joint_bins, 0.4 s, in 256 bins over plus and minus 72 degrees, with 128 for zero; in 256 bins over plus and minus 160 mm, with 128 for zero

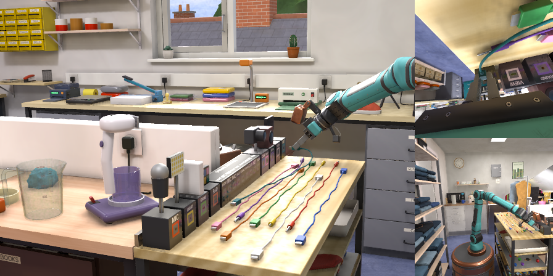R joints 28 5 106 47 46 -75, 764 -245 53, 66 24 -71, -34 94 0, 14. Base. Camera -344 1385 471, 68 -70 -19, -72 -69 -3

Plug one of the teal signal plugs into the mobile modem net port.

128 128 127 128 128 129 0 128 128 128
